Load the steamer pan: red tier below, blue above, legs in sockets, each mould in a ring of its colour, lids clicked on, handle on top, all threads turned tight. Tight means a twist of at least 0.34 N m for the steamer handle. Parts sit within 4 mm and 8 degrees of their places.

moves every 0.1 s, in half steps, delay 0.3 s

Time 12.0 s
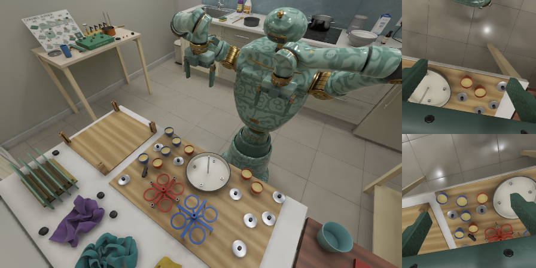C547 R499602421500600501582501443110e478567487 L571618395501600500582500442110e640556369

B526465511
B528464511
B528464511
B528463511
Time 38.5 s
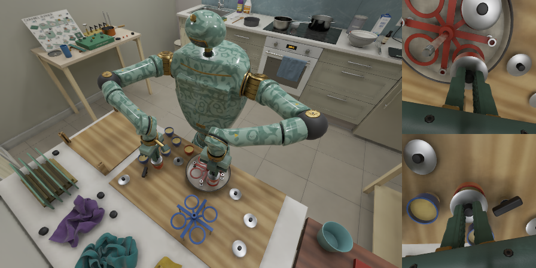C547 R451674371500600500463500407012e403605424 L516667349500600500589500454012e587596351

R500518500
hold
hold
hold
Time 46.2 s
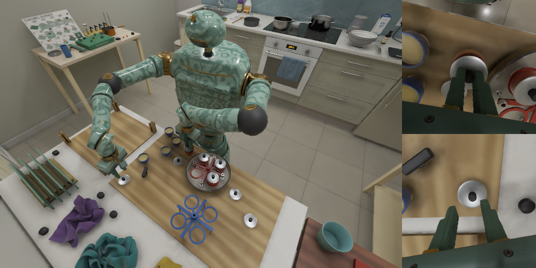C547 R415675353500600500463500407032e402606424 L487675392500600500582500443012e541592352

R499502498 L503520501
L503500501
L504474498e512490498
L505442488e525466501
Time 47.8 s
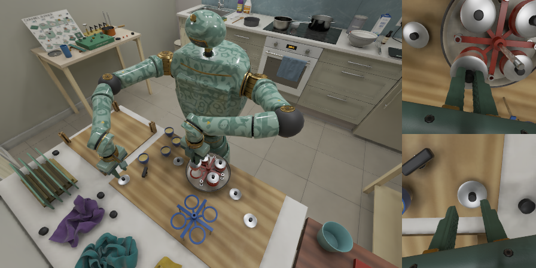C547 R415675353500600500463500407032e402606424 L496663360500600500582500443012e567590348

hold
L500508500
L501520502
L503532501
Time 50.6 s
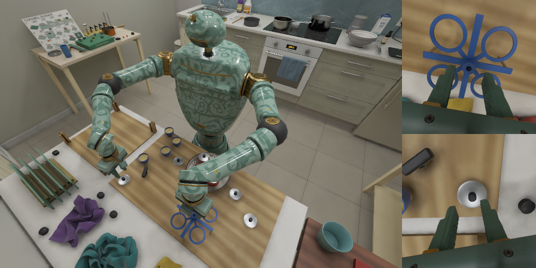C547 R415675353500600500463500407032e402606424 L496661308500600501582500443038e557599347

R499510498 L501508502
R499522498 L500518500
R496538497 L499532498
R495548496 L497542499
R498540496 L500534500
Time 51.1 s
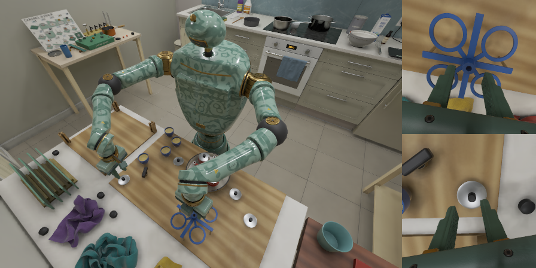C547 R415676353500600500463500407032e403607423 L496662308500600500582500443038e557600347

R500526500 L500520500
L501508502
R501502502
hold
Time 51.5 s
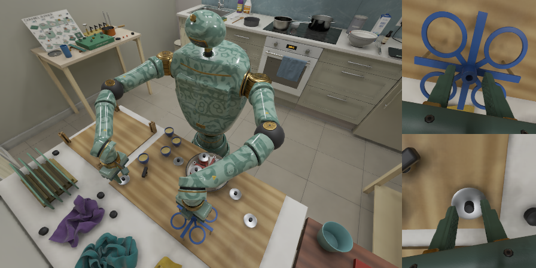C547 R414685352500600501463501407032e404612422 L496669307500600500582500443038e557604347

R501500502500500500468 L501500502500500500462
hold
hold
L500498500
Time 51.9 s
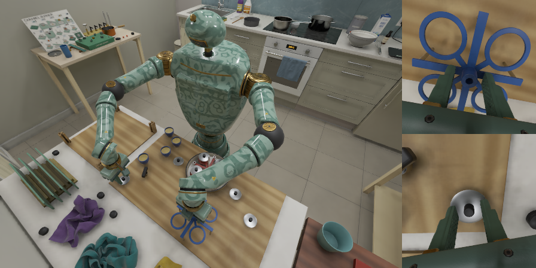C547 R414686352500600500463500407032e404613422 L496671307500600500582500443038e557605347

R501496502 L500496500
R503486505 L502482504
R508472512 L503464510
R523456531 L508444529498498501500
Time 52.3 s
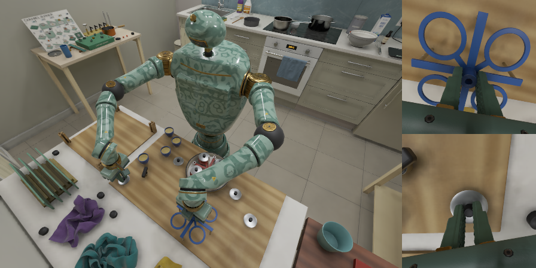C547 R414686352500600500463500407012e404613422 L496671307500600500582500443020e556605347

R537448550 L515430551500496500500
R547450566 L521428570502496499500
R551456573 L525438584502494499500
R552464574 L526452590502494499500
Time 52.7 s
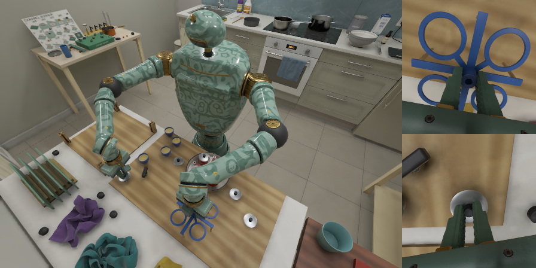C547 R417681355500600500463500407012e401609425 L497664310500600500583500444020e560601347

R549470569 L529462595503494501500
R537482550 L529476600503492501500
R524494533 L529488600502492499500
R511500517 L528496598504494498500
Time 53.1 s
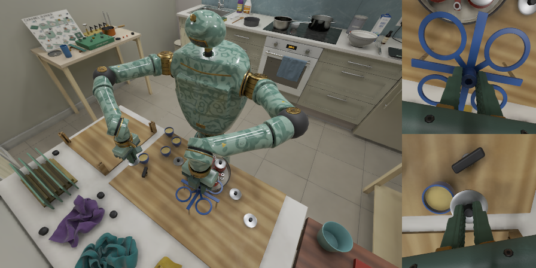C547 R427671370500600500463499407012e394603434 L502650327500600499585500447020e571590349

R503500505 L526500590504494498500
L518506565502496499500
L510512537
L504508516
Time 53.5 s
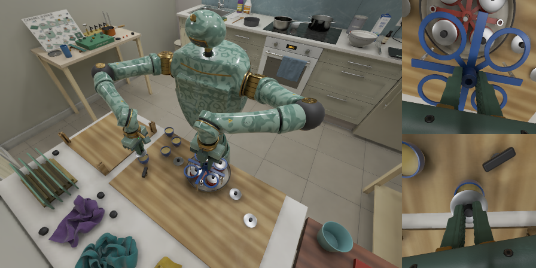C547 R433669378500600500463500407012e392601437 L508647348500600499588500452020e581585352

hold
L501498502
hold
L502500504
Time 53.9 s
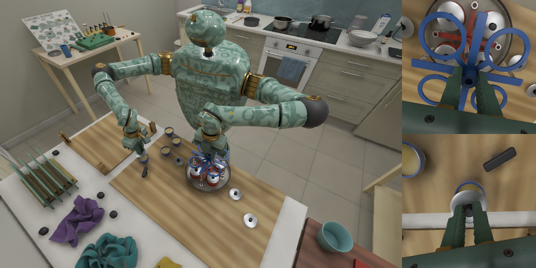C547 R433669378500600500463500407012e392601437 L510648357500600500588500453020e583584353

L501502515500498500500
L501504524
L501508524
L502514517
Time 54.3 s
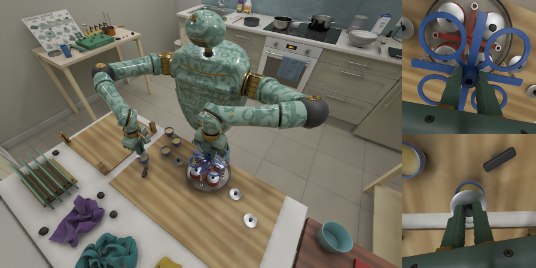C547 R433669378500600500463500407012e392601437 L510649358500600500589500453020e583584353

L503518510
L501514502
L501508502
hold
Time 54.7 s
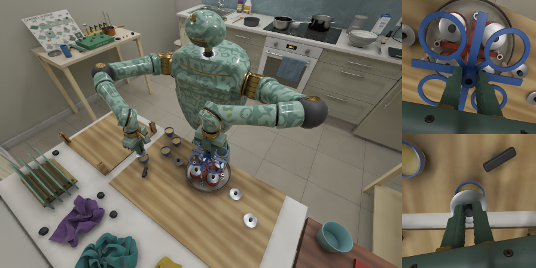C547 R433669378500600500463500407012e392601437 L511651362500600500589500454020e582584352

hold
hold
R502516499 L500510500497500499500
R502532499 L500522500
R502536499 L498526501
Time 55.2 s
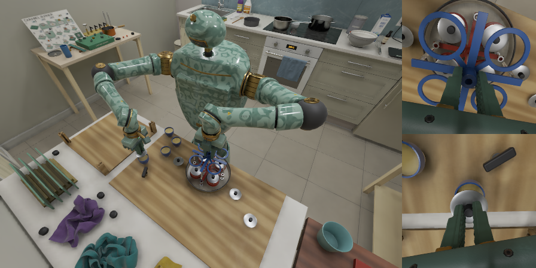C547 R433669378500600500463500407012e392601437 L511653362500600500589500454020e582585352

R502532499 L501524502
R501528502 L503518501
R501522502 L501514502
hold
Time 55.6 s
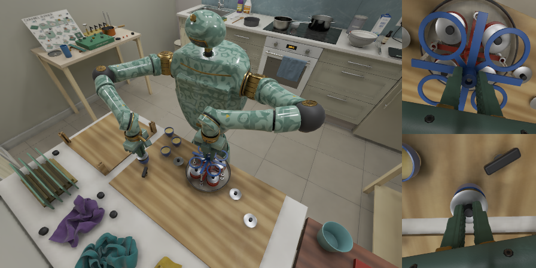C547 R433675378500600501462501407012e392605436 L511657362500600499589499454020e581587351

R501520502
hold
hold
R501508502 L499500498500500500518
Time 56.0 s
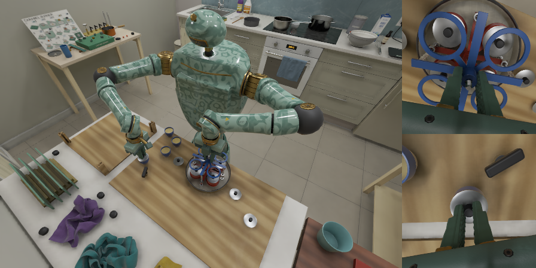C547 R433677378500600500462500407012e392606436 L511661362500600499589499454020e581589350

R501498502 L499498498
R506482499 L500486500
R516464496 L501468502500500500494
R541448488 L504444500
R566440479 L506432495500502500500
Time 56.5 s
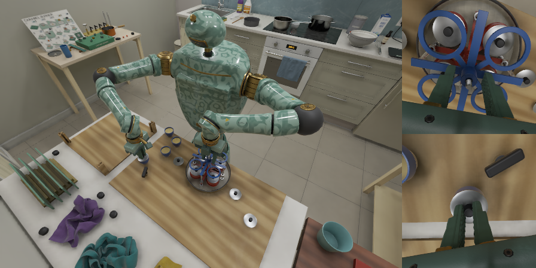C547 R433677378500600501463501407012e392606436 L511660362500600499589499454038e581589350

R581442474 L514448484
R589446472 L523474470500502500500
R593450470 L538498451500504500500
R590452469 L551516438500504500500
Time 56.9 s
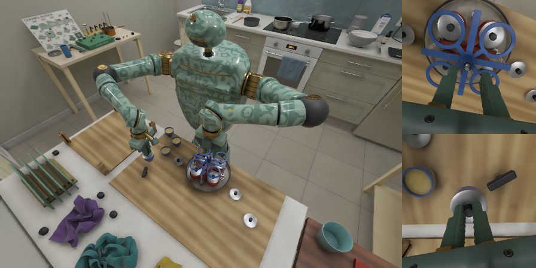C547 R444666374500600500463500407012e396601431 L512648361500600499588500453032e583583353

R593454470 L555526429500504500500
R593454470 L554532427500506500500
R593456470 L555536429500506500500
R593460470 L555538429497504499500
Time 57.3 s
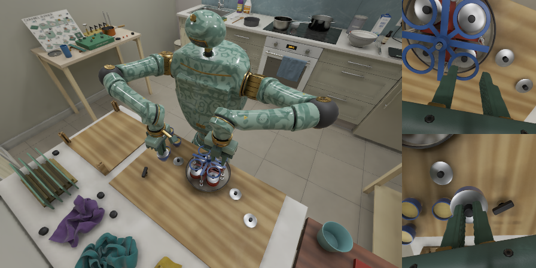C547 R464655368500600501462501407012e410595419 L521649349500600500587500451032e592586355

R593468470 L555538429497504499500
R589480472 L554540427498506501500
R566496479 L553540428498506501500
R539508489 L552540430499504498500
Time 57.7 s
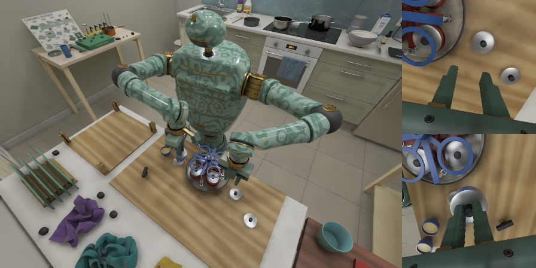C547 R485646361500600501462501407012e428589410 L533657333500600500585500448032e601595357

R513508495 L548542432499504498500
R502502499 L543542439497504499500
L531536459
L514528479498502501500e496506497
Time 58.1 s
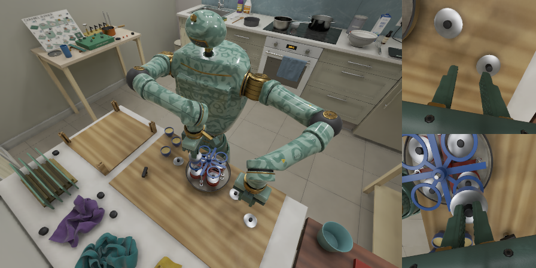C547 R498646357500600501463501407012e443589405 L545667317500600501583500444032e605602358

L503514492
hold
hold
L499498503
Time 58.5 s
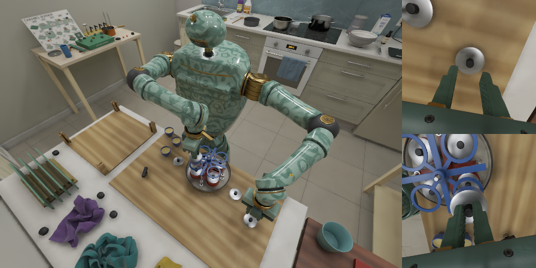C547 R498646357500600500463500407012e443590405 L551674309500600500582500442032e605605357

R501500502 L499500503
R501510502 L500510500
R502520504 L500522500
R502532504 L502540499
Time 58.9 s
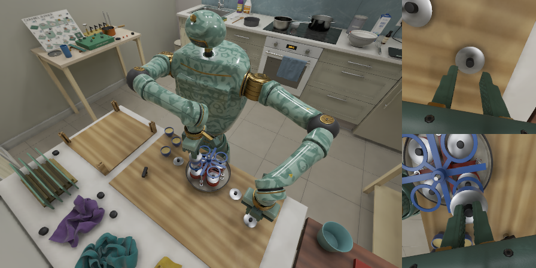C547 R498646357500600500463500407012e443590405 L551674309500600500582500442032e605605357

R501538502 L503550501
R500532500 L503540501
R501520502 L500524500
R501506502 L498510501
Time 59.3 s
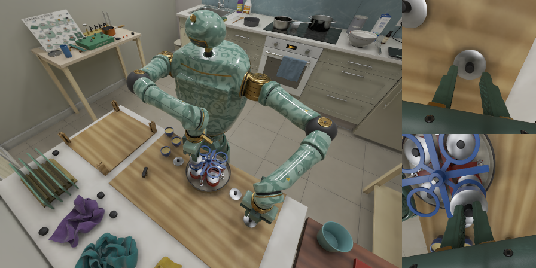C547 R498652357500600500463500407012e443592405 L551681309500600500582500442032e604607357

L499502503
hold
L501500502500500500468
hold
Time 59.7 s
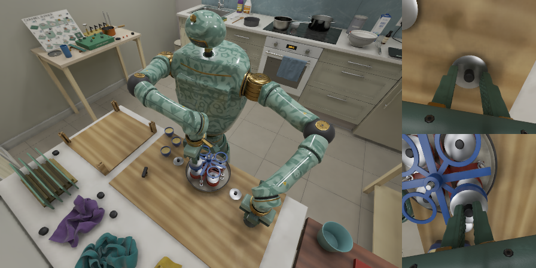C547 R498656357500600500463500407012e442595404 L551686309500600500582500442032e603610356

hold
L500498500
hold
hold
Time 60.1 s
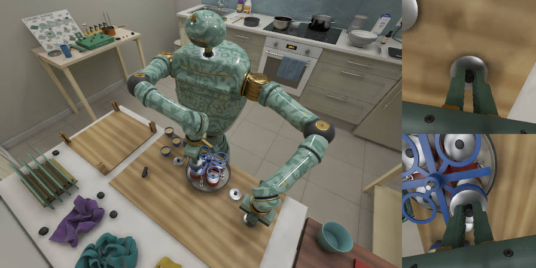C547 R498656357500600500463500407012e442595404 L551686309500600500582500443012e603610356

hold
R501500502500500500520
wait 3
R495492503e494502501 L499490503
R489478506e487494505 L497476506
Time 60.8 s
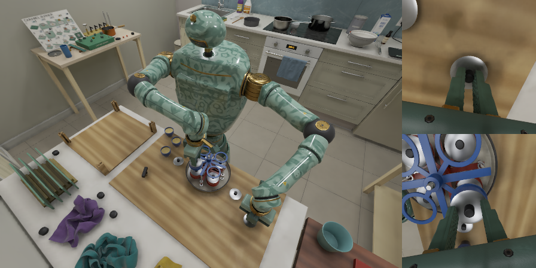C547 R498656357500600500463500407032e442595404 L551686309500600500582500442012e603610356

R471468517 L485458519
R441464535 L470440538
R417466545 L456432554
R407476550 L447434563
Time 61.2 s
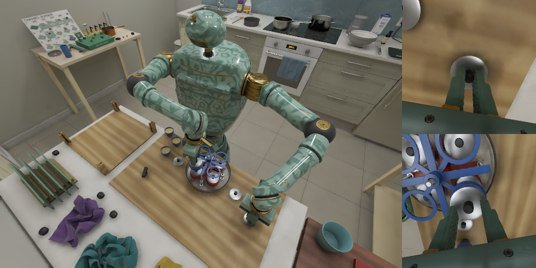C547 R497654358500600500462500407032e441595404 L551684309500600500582500442012e604609356

R408482552 L446440566
R408484552 L447442568
R408484552 L445442569e476460492
R406486553 L442442571e469454491
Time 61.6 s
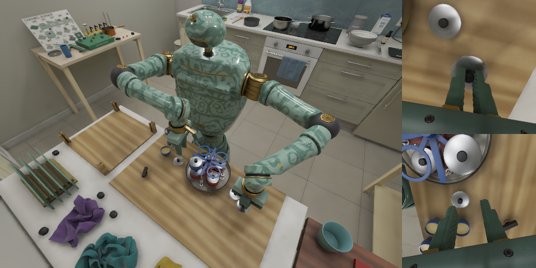C547 R481647366500600500463500407032e423590412 L542670320500600499582500442012e604603357

R405486551e429498571 L442444571
R405484551e433500575 L442446571
R405486551 L440454571
R406484553 L438460575
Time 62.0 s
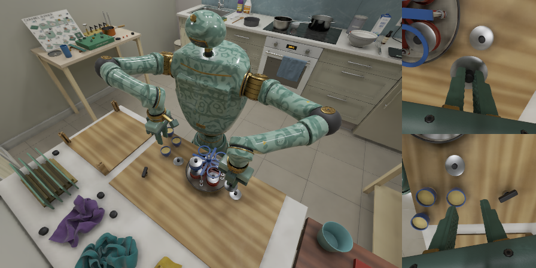C547 R460644377500600500462500407032e405587426 L530657334500600499582500442012e600595356

R406486553 L435474579
R407484550 L433486580
R407484550 L433498580
R406484553 L435508579
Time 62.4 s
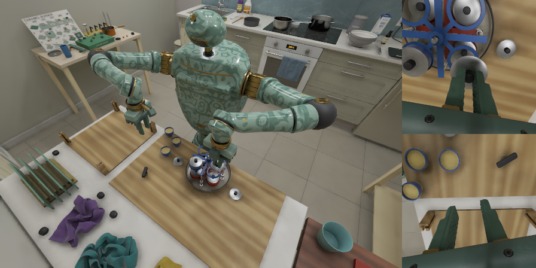C547 R439640388500600500463500407032e391587444 L516647350500600499582500442012e589586354

R407486550 L438520575
R410486549 L437532573
R425488541 L437540571500500500500
R445490528 L438542572
